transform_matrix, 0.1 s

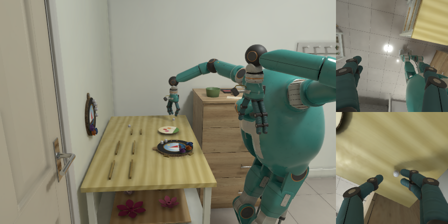R 352 -675 59, 0 0 -100, 43 -90 0, 37, tips 0 -28 145, 12 26 147, -12 26 147. L 307 321 314, -1 0 -100, 0 -100 0, 126, tips 0 75 145, 12 -74 147, -12 -74 147. Base. Camera 786 1139 619, -20 -94 -28, -98 21 0
right matrix: 0.902 0.433 0.002 0.352 0.433 -0.902 0.004 -0.675 0.003 -0.003 -1.000 0.059; gripper: 0.037; thumb: 0.000 -0.028 0.145; index: 0.012 0.026 0.147; middle: -0.012 0.026 0.147
left matrix: 1.000 0.003 -0.010 0.307 0.003 -1.000 0.000 0.321 -0.010 0.000 -1.000 0.314; gripper: 0.126; thumb: 0.000 0.075 0.145; index: 0.012 -0.074 0.147; middle: -0.012 -0.074 0.147
base: 0.000 0.000 0.000

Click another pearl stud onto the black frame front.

right matrix: 0.901 0.433 0.002 0.347 0.433 -0.901 0.000 -0.687 0.001 0.001 -1.000 0.059; gripper: 0.038; index: 0.012 0.027 0.147; middle: -0.012 0.027 0.147
left matrix: 1.000 0.003 -0.010 0.307 0.003 -1.000 0.001 0.321 -0.010 -0.001 -1.000 0.314
